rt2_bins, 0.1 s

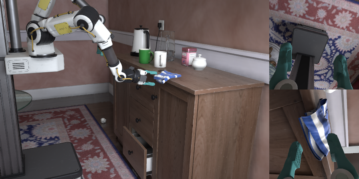R 588 -318 797, 98 0 -19, 19 0 98, 44. L 401 27 895, 0 0 -100, 0 -100 0, 72. Camera -12 -1481 1109, 38 88 -28, 92 -39 1

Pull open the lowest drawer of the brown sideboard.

0 131 128 128 126 122 128 14 128 128 128 128 128 128 0
